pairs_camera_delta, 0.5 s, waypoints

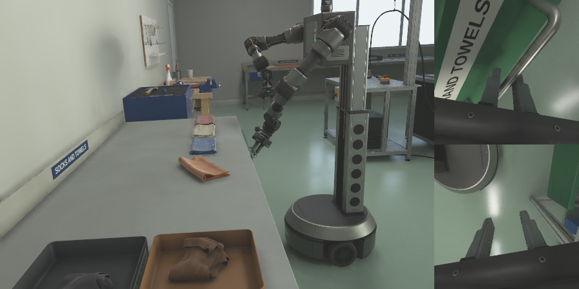R 326 -237 2319, 7 98 21, -97 12 -22, 40. L 215 53 2138, -53 84 12, 78 43 46, 19. Base. Camera 1321, -5 -96 -27

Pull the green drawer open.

R: position x=+0 y=+0 z=+0 rotation rx=+0.2 ry=+0.4 rz=+0.3 | L: position x=+1 y=-15 z=+9 rotation rx=+8.5 ry=-16.1 rz=-13.2 grip=-19 | base forward=+0 left=+0 turn_left=+0.0
